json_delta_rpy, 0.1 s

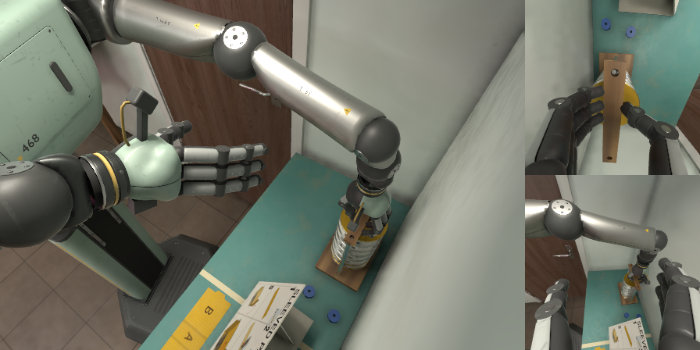R 472 0 648, 35 82 -45, 93 -33 12, 126, tips 0 -75 145, 23 74 147, 0 74 147, -23 74 147. L 715 156 286, 5 2 -100, -96 27 -5, 22, tips 0 21 144, 23 -20 146, 0 -19 146, -23 -18 146. Base. Camera 657 -249 988, -25 53 -81, 94 35 -6

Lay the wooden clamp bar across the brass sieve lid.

{"left": {"position": {"x": -0.5, "y": 0.1, "z": -3.3}, "grip": 0.06}}
